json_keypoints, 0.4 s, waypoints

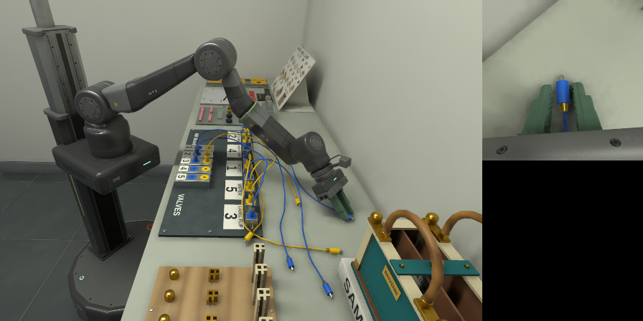R 863 209 12, 70 -9 -71, -12 -99 0, 21. Camera 946 -493 570, -46 71 -53, 82 57 4
{"arm": {"points": [779.1, 219.9, 96.6, 865.7, 229.4, 11.5, 860.6, 188.8, 11.7]}}

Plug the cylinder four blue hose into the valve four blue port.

{"arm": {"points": [779.1, 220.0, 95.5, 864.2, 219.1, 10.4, 861.7, 199.2, 10.5]}}
